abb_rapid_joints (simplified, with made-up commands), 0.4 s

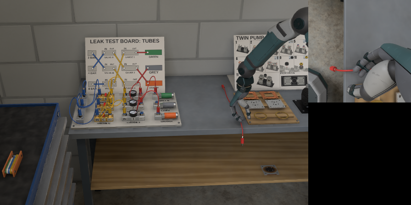R joints 56 44 102 32 -14, 322 -375 848, -44 39 -81, 60 -54 -59, 28, tips 15 26 124, 24 69 125, 7 69 126. Torso joints 660. Base. Camera 837 1034 1797, -6 -85 -52, -100 7 0
MoveAbsJ [55.9,44.5,102.5,32.0,-14.0], v10, fine, tool0;
g_MoveTo 27.6;
Set_thumb [15.2,26.3,124.3];
Set_index [23.9,68.9,125.4];
Set_middle [7.1,68.9,125.9];
Set_torso [660.5];
Set_base [0.0,0.0,0.0];

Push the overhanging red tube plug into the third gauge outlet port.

MoveAbsJ [52.9,38.3,112.1,19.4,-21.8], v150, fine, tool0;
g_MoveTo 26.7;
Set_thumb [15.3,26.1,124.3];
Set_index [23.8,67.8,125.4];
Set_middle [6.1,67.8,124.9];
Set_base [-0.1,0.0,0.0];
